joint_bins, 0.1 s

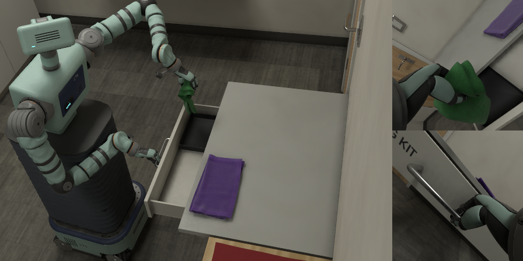R joints 21 11 -60 99 -15 -82 92, 408 27 679, 33 3 -94, 94 9 33, 0, tips 14 39 103, 18 45 106, 3 38 103. L joints 77 85 -71 128 75 -79 101, 494 267 920, 0 0 -100, -99 -10 0, 15, tips 11 -23 105, 18 -51 106, 3 -50 106. Torso joints 202. Base. Camera 1181 -1142 2320, -30 62 -73, 94 34 -10

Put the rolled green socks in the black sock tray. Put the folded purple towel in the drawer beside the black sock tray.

121 128 128 136 134 119 125 0 128 128 128 128 128 128 128 128 128 128 128 128 128 128 128 128 0 128 128 128 128 128 128 128 128 128 128 128 128 128
